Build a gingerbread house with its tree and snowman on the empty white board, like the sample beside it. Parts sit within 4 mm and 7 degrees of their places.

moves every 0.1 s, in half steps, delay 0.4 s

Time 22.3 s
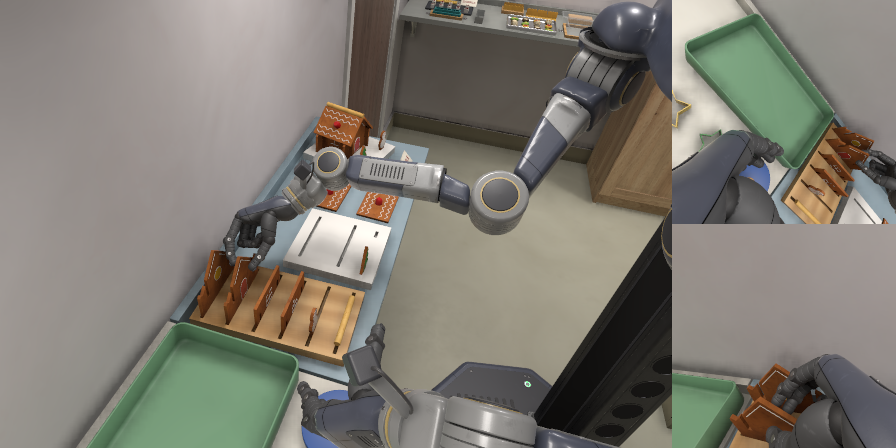C541 R465658401480564426403500526018t515530624i524563625m507563625r490540566l478539560e574623408 L508625329495537593569434530096t515512623i521394624m504394625r487393622l472396602e605606275

Rt500504500i500495500m500494500
Rt499500500i500495500m500499499
Ri500495500
Rt500506498i499499499m499496498
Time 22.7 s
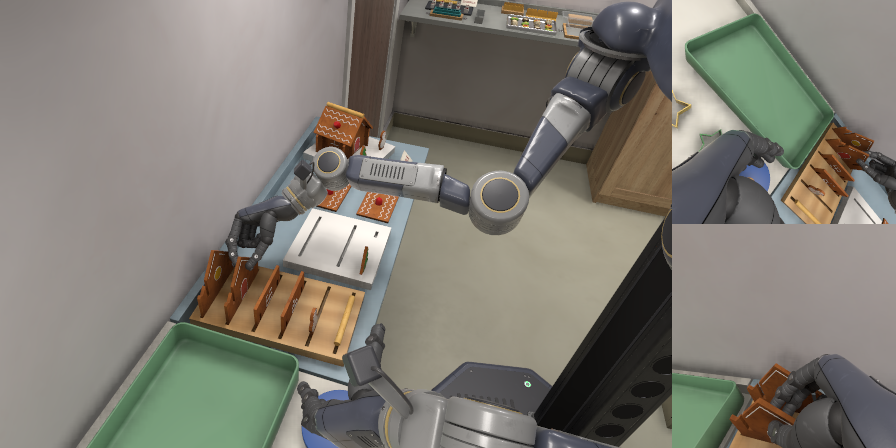C541 R465658401480564426403500526006t515536624i524557625m507556626r490540566l478539560e574623408 L508625329495537593569434530096t515512623i521394624m504394625r487393622l472396602e605606275

Rt501512496i499499498m499494498r500501498l501501498
Rt501516495i498497498m499493498r500500497
Rt501514495r500500497l501500497
R503494500t501512496i499495498r500500497l500500497
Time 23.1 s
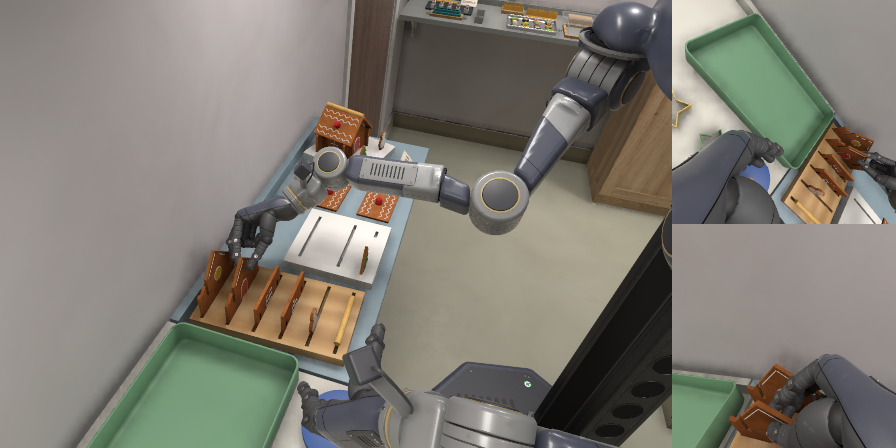C541 R465658401480564426403500526004t515535625i525553626m507555625r490540566l478539560e574623408 L508625329495537593569434530096t515512623i521394624m504394625r487393622l472396602e605606275

R503486500m500492496r500500497
R501474502r500500497l500500498
R501464502r500500497l501501498
R504464502e495482489
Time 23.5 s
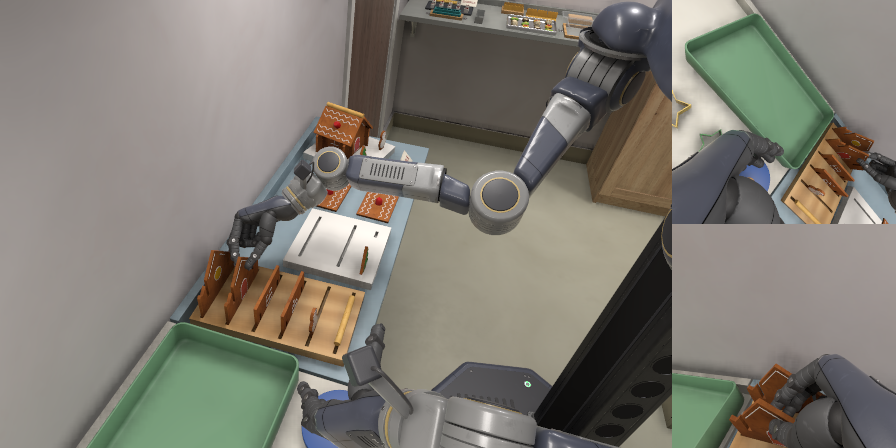C541 R465658401480564426403500526002t515538624i523555625m506554626r490540563l479539557e574623408 L508625329495537593569434530096t515512623i521394624m504394625r487393622l472396602e605606275

R504472502r500501497l500501498
R501484502
hold
R502496503r499501499l500501498
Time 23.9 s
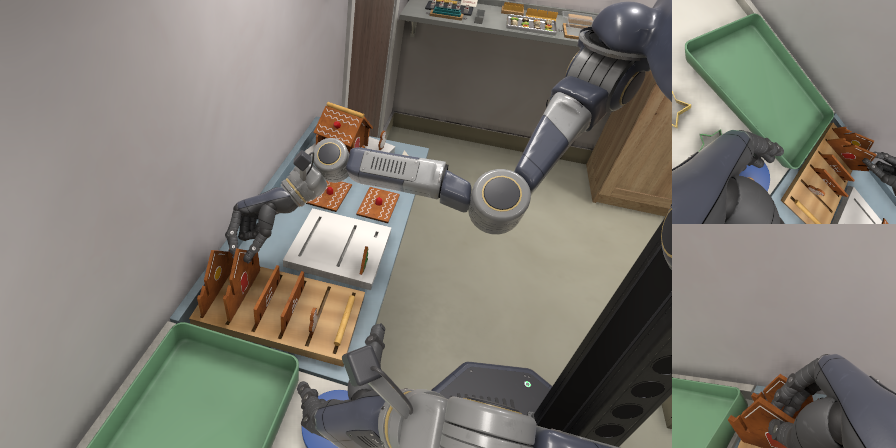C541 R465652401480564426403500526001t515538624i524555625m507554625r490540559l479540554e574622407 L508625329495537593569434530096t515512623i521394624m504394625r487393622l472396602e605606275

hold
hold
Rr500502499
hold
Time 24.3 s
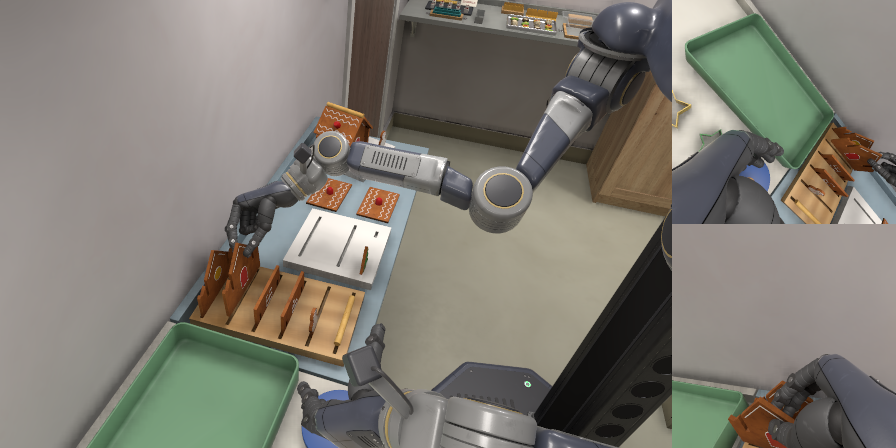C541 R465650401480564426403500526001t516538624i524555625m507554625r490541557l479541552e574620406 L508625329495537593569434530096t515512623i521394624m504394625r487393622l472396602e605607275

R505488504
R514478510501500502500
R532468521501502504500
R551466537499502506500
R568472550499500506500
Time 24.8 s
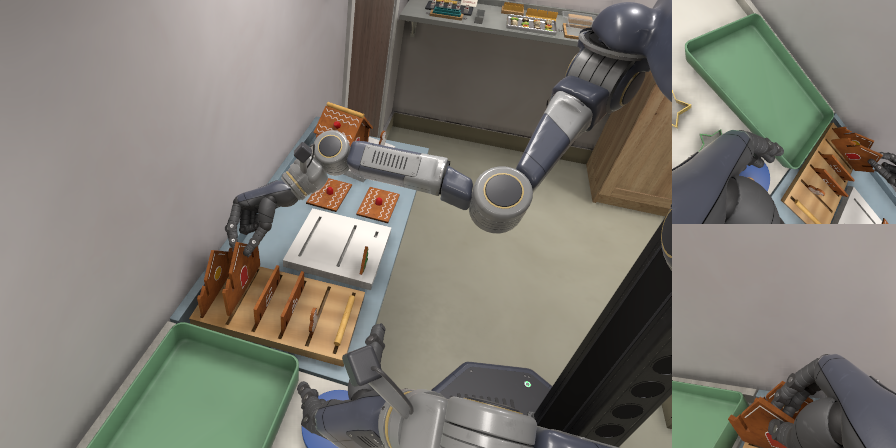C541 R465649401480564426403500526001t516538624i524555625m507554625r490543556l478542551e574620406 L508625329495537593569434530096t515512623i521394624m504394625r487393622l472396602e605606275

R577482556499500506500
R581490558499500506500e534526496
R582494560501500504500
R582498560501498504500
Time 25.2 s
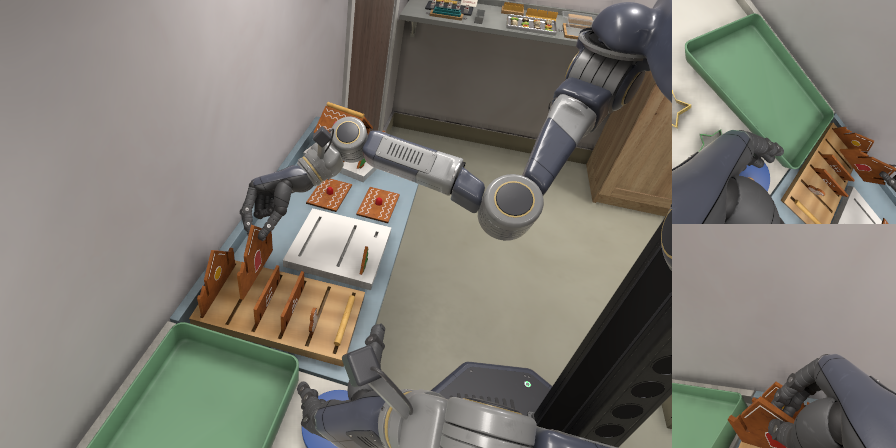C541 R473643407477564426404497527001t516538624i524555625m507554625r490543556l478542551e578621403 L508625329495537593569434530096t515512623i521394624m504394625r487393622l472396602e605606275

R582504560499498506500
R583510561499500506500e531532512
R582514560499500506500e529530514
R575522554501500504500e529530516
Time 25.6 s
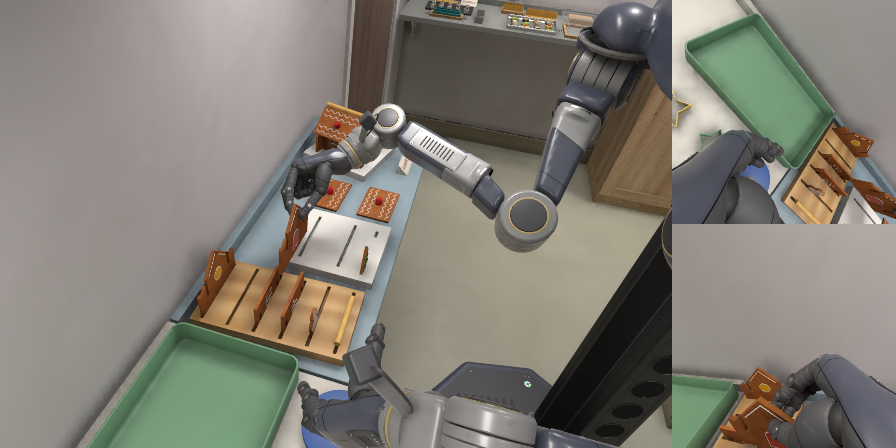C541 R491640419474563427404492528001t516538624i524555625m507554625r490543556l478542551e586627402 L508625329495537593569434530096t515512623i521394624m504394625r487393622l472396602e605606275

R566530548501500504500e530530518
R548538537499500506500e526524516
R532540524e521516509
R516534513t500512496i499496499m499492496e513508505
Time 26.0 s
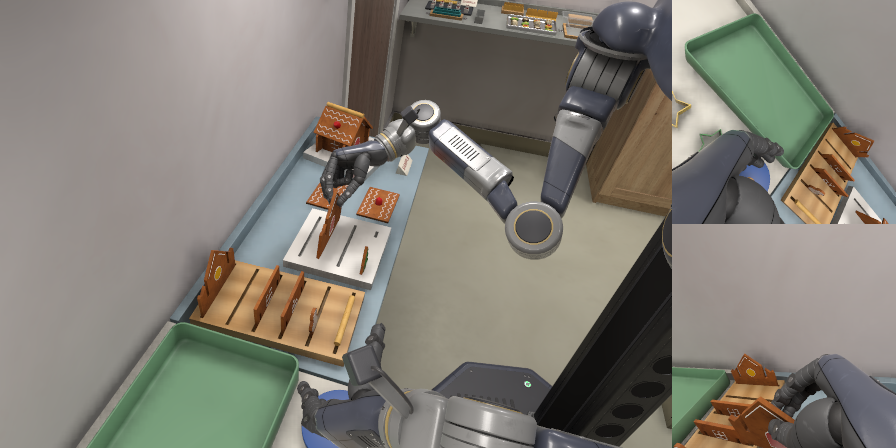C541 R508643432470562427405488528001t516538624i524555625m507554625r490543556l478542551e593635405 L508625329495537593569434530096t515512623i521394624m504394625r487393622l472396602e605606275

R506526505
hold
hold
R501500502501500502500
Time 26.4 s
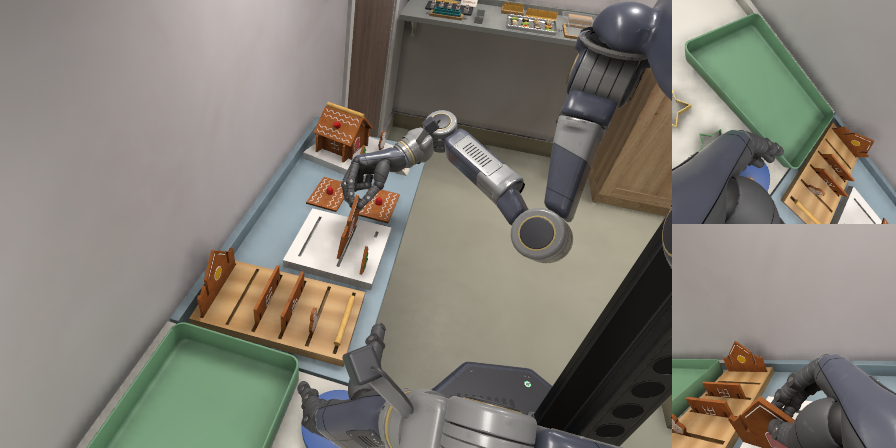C541 R517651438468561427405485529001t516538624i524555625m507554625r490543556l478542551e599640407 L508625329495537593569434530096t515512623i521394624m504394625r487393622l472396602e605606275

R501500502501498504500
R501502502497498507500
R501504502496498508500
R503502500499498508500
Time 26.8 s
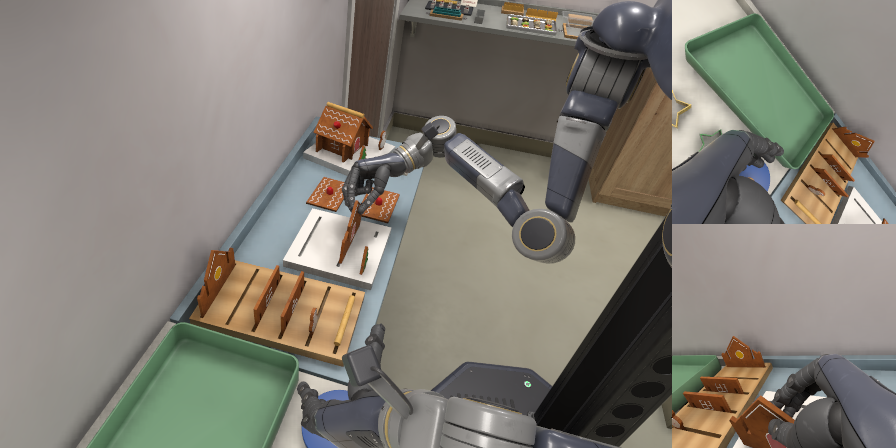C541 R517653439469561427405485529001t516538624i524555625m506553625r490543556l478542551e600641408 L508625329495537593568434530096t515512623i521394624m504394625r487393622l472396602e605606275

R504500502499498506500
hold
hold
hold
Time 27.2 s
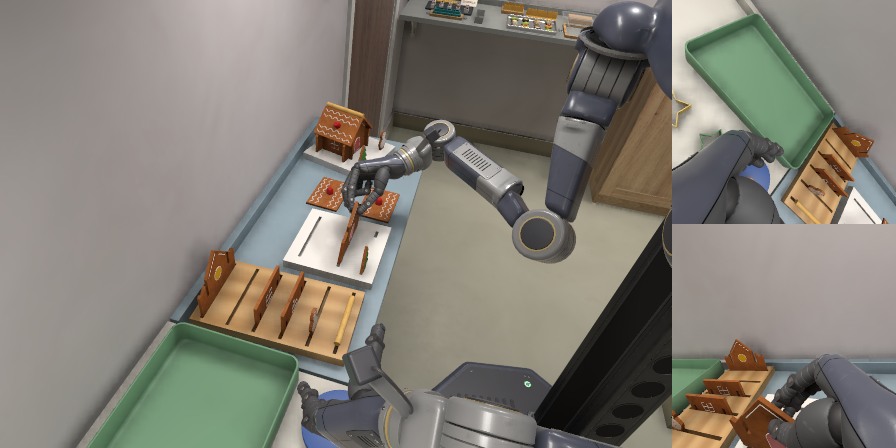C541 R517654438467558426406481527001t516538624i524555625m506553625r490543556l478542551e601641408 L508625329495537593569434530096t515512623i521394624m504394625r487393622l472396602e605606275

R501500502
R501502504
R501504504499500498500
R501506504497500495500
R497508507497500492500
R495508506499500491500
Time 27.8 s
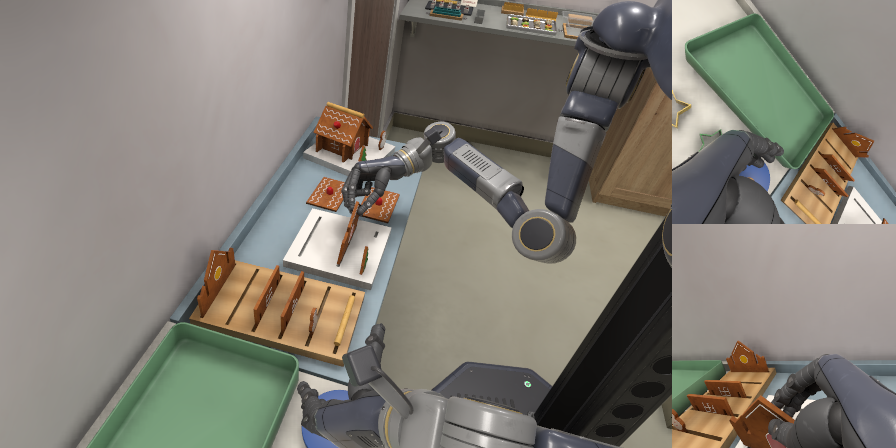C541 R517654438466558425406479527001t516538624i524555625m506553625r490543556l478542551e601641408 L508625329495537593569434530096t515512623i521394624m504394625r487393622l472396602e605606275

R493510505500500490500
R493510500503500490500t499511497i499495498m499492496
R496508498504502492500
R498504497505502497500
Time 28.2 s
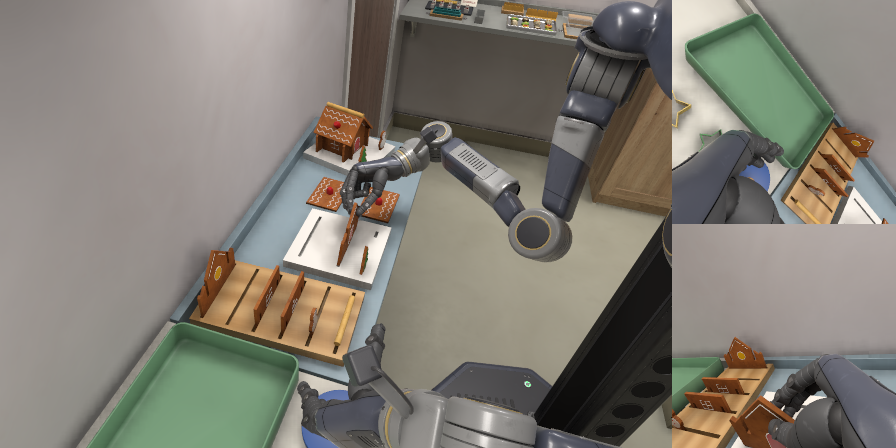C541 R516656440469558425405484527001t516538624i524555625m506553625r490543556l478542551e600642410 L508625329495537593569434530096t515512623i521394624m504394625r487393622l472396602e605606275

R500502500503500498500
hold
hold
hold
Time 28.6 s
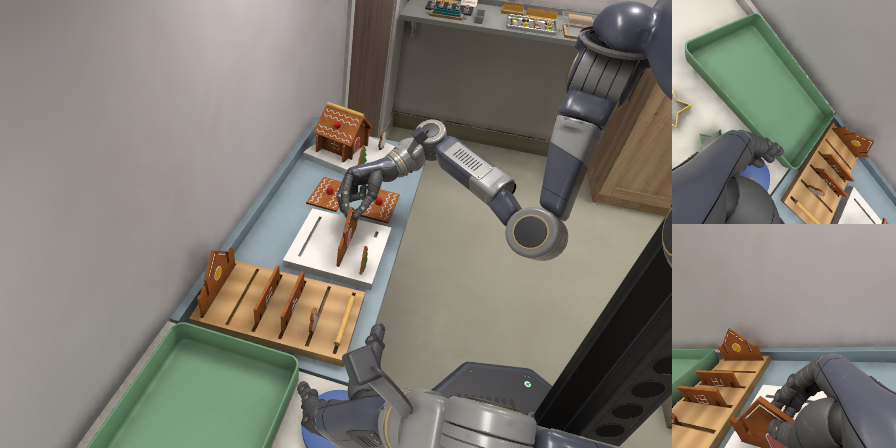C541 R515658439472561426404490527002t515537625i524555625m506553625r490543556l478542551e598642410 L508625329495537593569434530096t515512623i521394624m504394625r487393622l472396602e605606275

Rt499506498i499498499m500496498
Rt499500500i500499500m500499500
Rt500498500i500501500m500501500
Rt500497500i500503500m500503500
Rt500497500i500504500m500504500
Rt500495500i500506500m500507500r500499502l500499501
Rt500497500i500504500r500496504l500498505
R503498500i500502500r500499505l500499504
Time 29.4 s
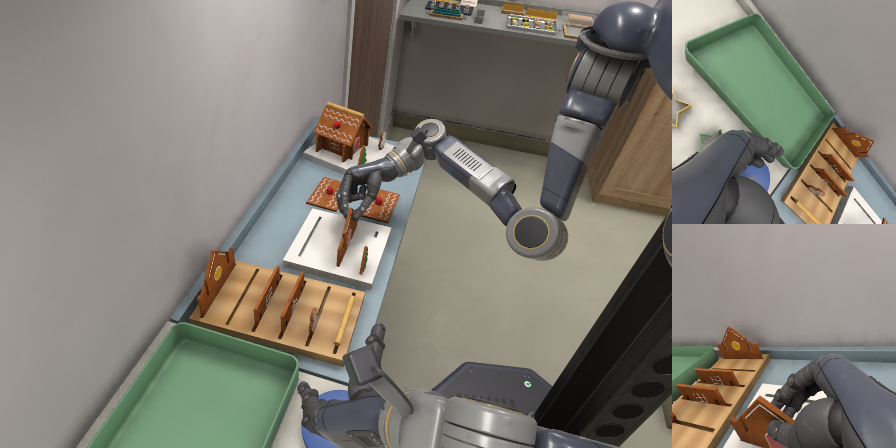C541 R515658439473562427404490527004t515536625i524556626m506554626r490543556l478542551e598642410 L508625329495537593569434530096t515512623i521394624m504394625r487393622l472396602e605606275

Rr500499503l501498504
Rr500501504l501499504
Rl501499504
Rr500501503
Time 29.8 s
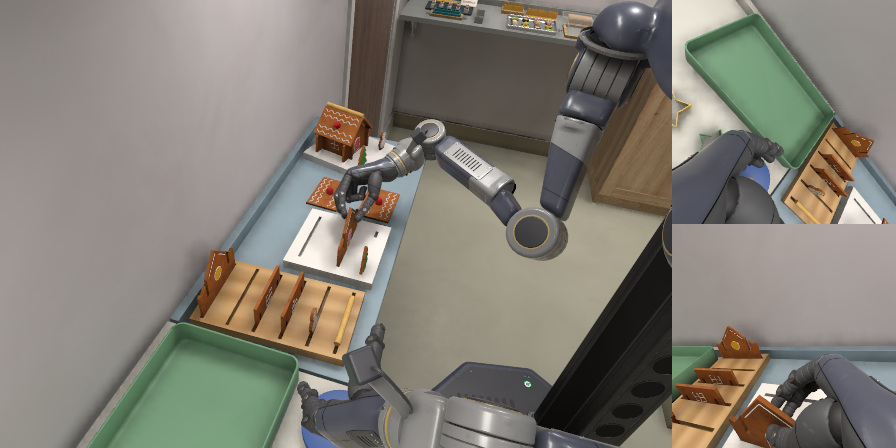C541 R515658439473562427404490527015t515531625i524561625m506560625r490542558l478540552e599642410 L508625329495537593569434530096t515512623i521394624m504394625r487393622l472396602e605606275

Rr500500502
Rl500500501
Rr500499501
R501498502t500499500i500502500m500502500r500499501
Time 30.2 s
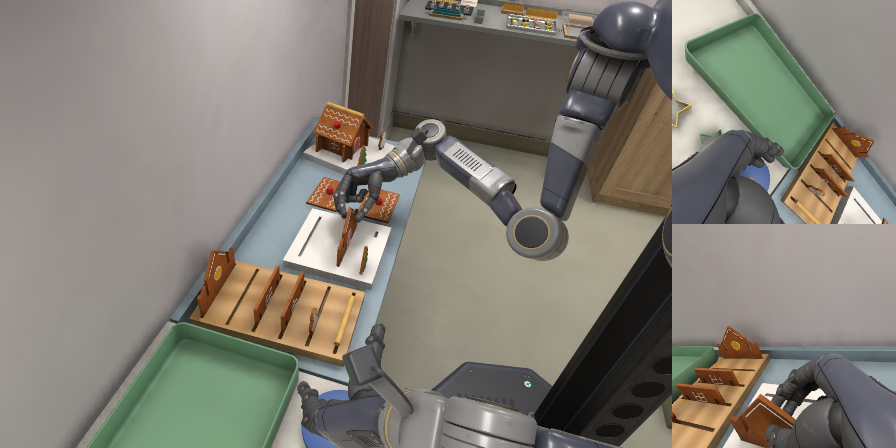C541 R515658439473562427404490527016t515531625i524562625m506562625r490541563l479539558e599642410 L508625329495537593569434530096t515512623i521394624m504394625r487393622l472396602e605606275

R501488502
R503476500
R503458500
R499448498
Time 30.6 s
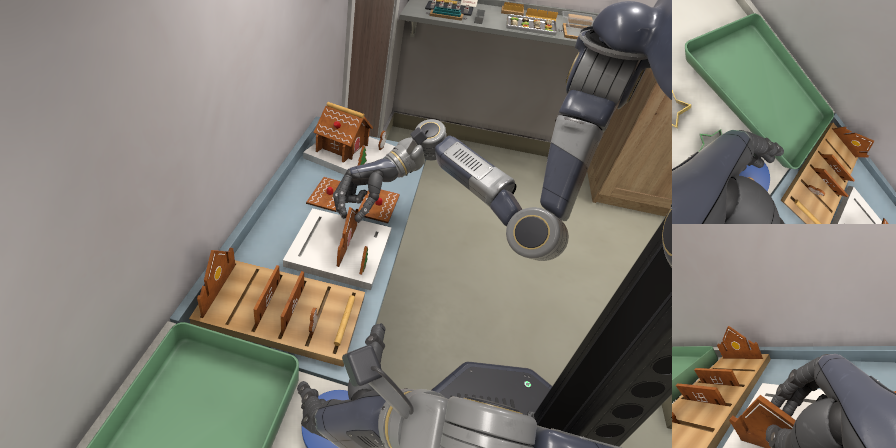C541 R515658439473562426404490527016t515531625i524562625m506562625r490541565l479539559e599642410 L508625329495537593569434530096t515512623i521394624m504394625r487393622l472396602e605606275

R475454489501504502500
R447468474502510506500e483474476
R426484462502510506500e484470470
R413494454503510505500e483470476
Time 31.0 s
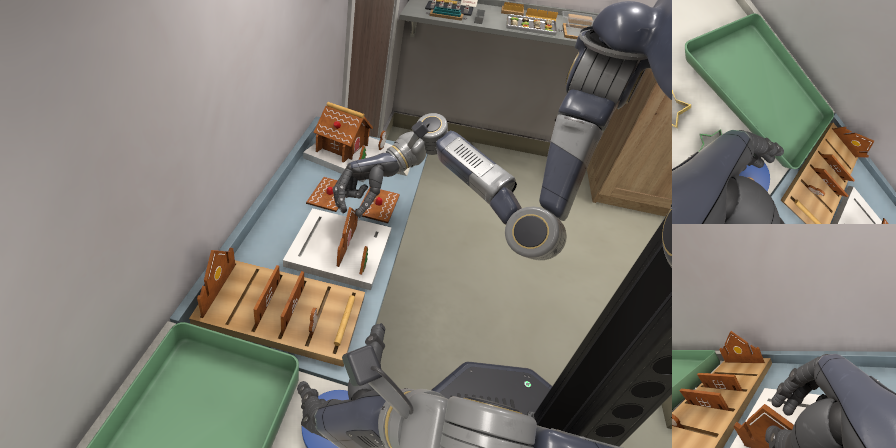C541 R515653439473562426404490527018t515530625i524564625m506563625r490540566l479539560e597641410 L508625329495537593569434530096t515512623i521394624m504394625r487393622l472396602e605606275

R410500453503510505500e481470480
R410502453502510503500
R409506455502512503500
R409510455502512506500
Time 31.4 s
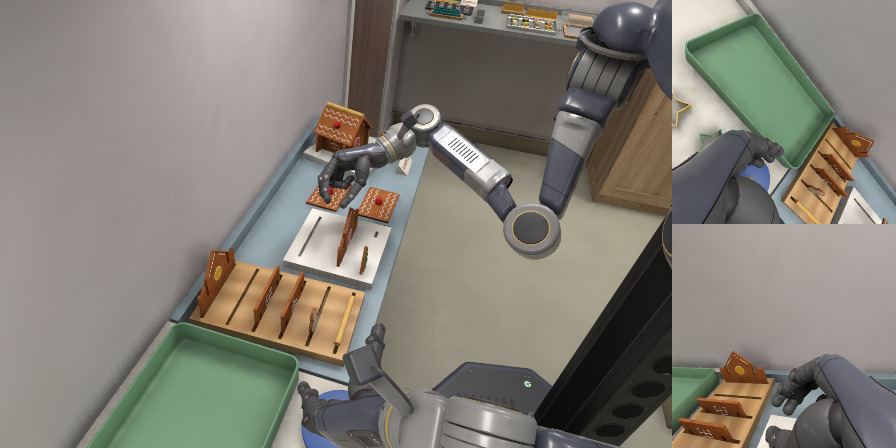C541 R504646433468562429406487531018t515530625i524564625m506564625r490540566l479539560e593636406 L508625329495537593569434530096t515512623i521394624m504394625r487393622l472396602e605606275

R410512453502510506500
R411514455503510505500e463466499
R418518458503512505500
R429522462502510503500
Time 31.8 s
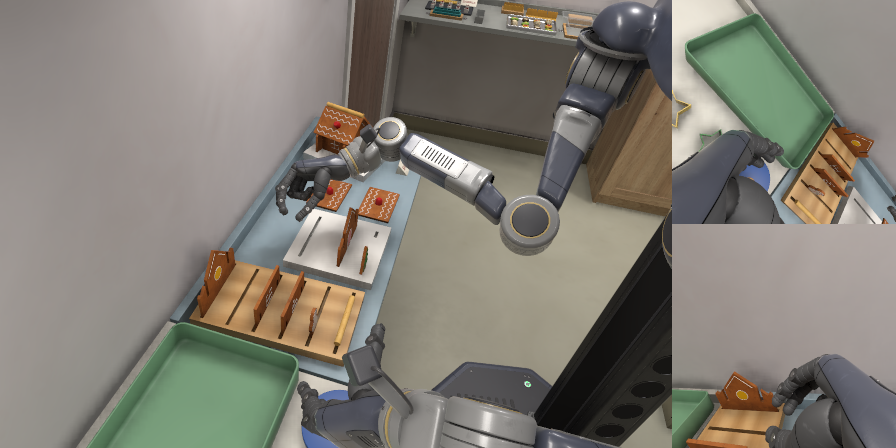C541 R483646423461563433409484538018t515530625i524564625m506564625r490540566l479539560e588630403 L508625329495537593569434530096t515512623i521394624m504394625r487393622l472396602e605606275

R451522473502508503500
R475518486501508504500
R492512496
R500504500500502500500
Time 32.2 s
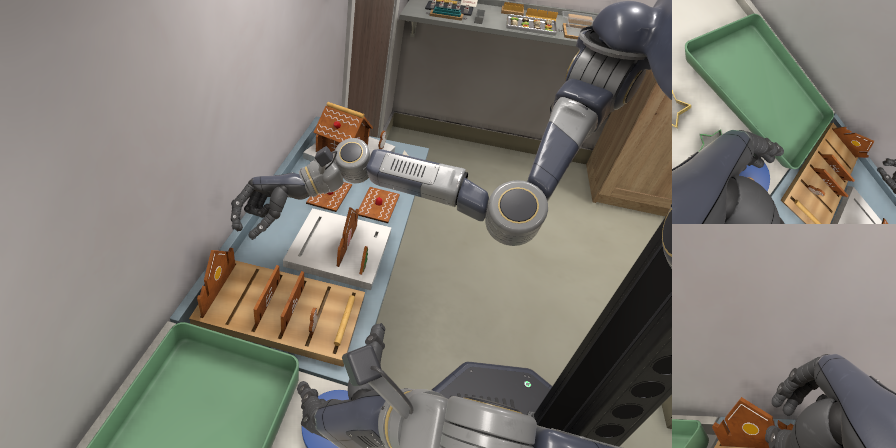C541 R463650413454563437412480544018t515530625i524564625m506564625r490540566l479539560e580623403 L508625329495537593568434530096t515512623i521394624m504394625r487393622l472396602e605606275

hold
hold
hold
R500504497
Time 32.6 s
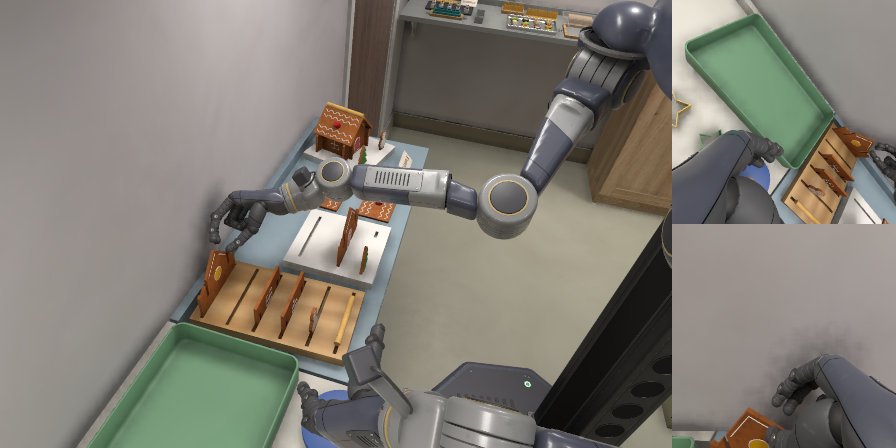C541 R455653409450562440415478548018t515530625i524564625m506564625r490540566l479539560e577622405 L508625329495537593569434530096t515512623i521394624m504394625r487393622l472396602e605606275

R499508491
R498512487
R500514486
R500512486
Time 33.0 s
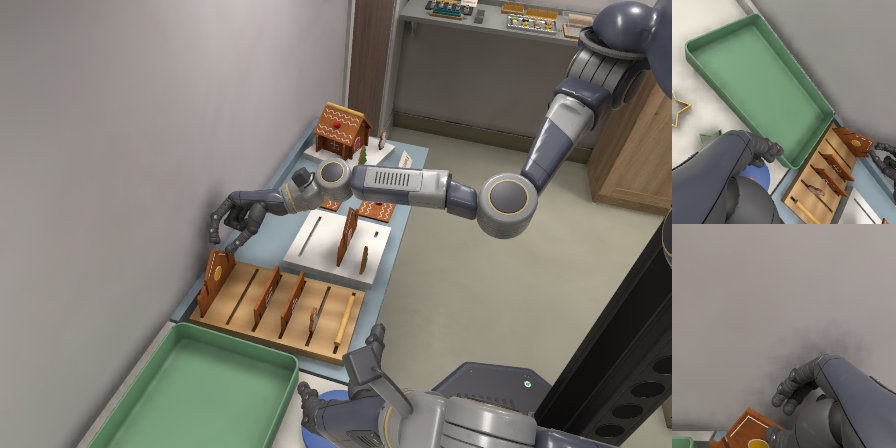C541 R455654409450563440415478548018t515530625i524564625m506564625r490540566l479539560e577622405 L508625329495537593569434530096t515512623i521394624m504394625r487393622l472396602e605606275

R500508490
R501504494
hold
hold
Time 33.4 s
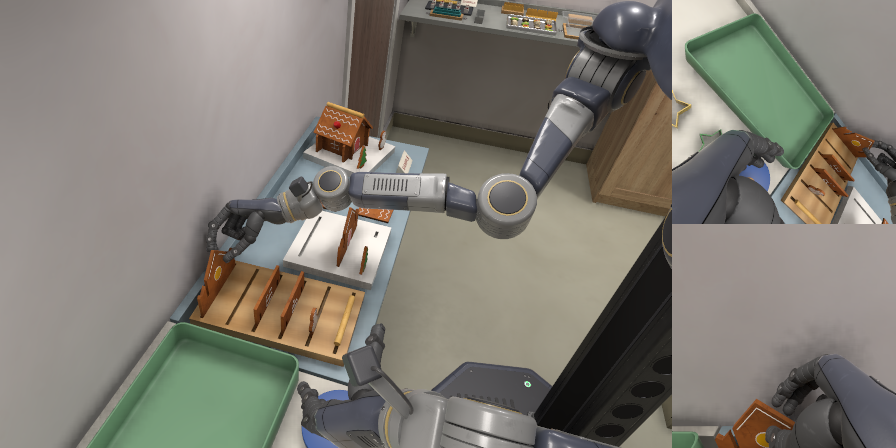C541 R454657405450563440415478548018t515530625i524564625m506564625r490540566l479539560e577623405 L508625329495537593569434530096t515512623i521394624m504394625r487393622l472396602e605606275

hold
Rt500507500i500495500m500495500
hold
Rt500507500i500494500m500495500
Rt500507499i500494500m500495500
Rt499506500i500494500m500495500
